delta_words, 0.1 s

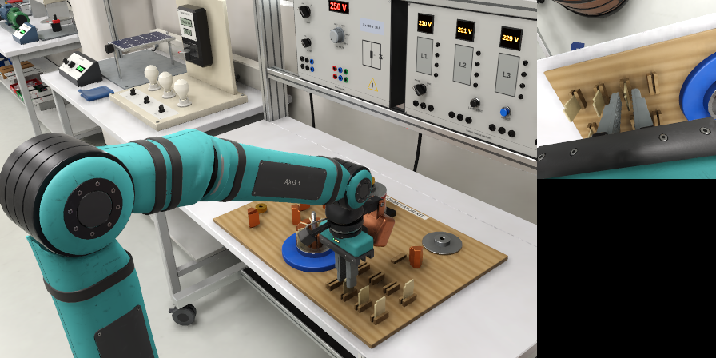R 97 734 911, 0 100 0, -57 0 82, 17. Camera 796, -4 47 88, 100 9 0

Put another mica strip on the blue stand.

R down 7 tipaway 0
